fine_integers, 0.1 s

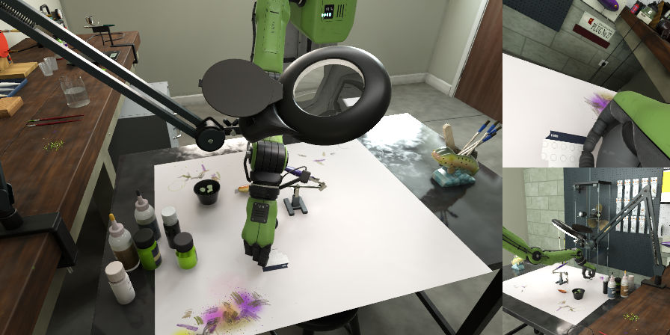R 692 -339 10, 0 0 -100, 91 -42 -1, 0, tips 17 38 106, 19 54 108, 7 45 65, -10 42 58. Camera 1137 -438 582, -80 13 -58, 18 98 -3
69217,-33937,1027,-26385,-16958,35,0,1747,3780,10631,1875,5420,10802,662,4456,6480,-998,4204,5776

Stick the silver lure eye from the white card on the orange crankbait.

68684,-34119,1261,-26455,-16757,96,0,1753,4197,10411,1899,5069,10619,660,4466,6483,-993,4127,5848
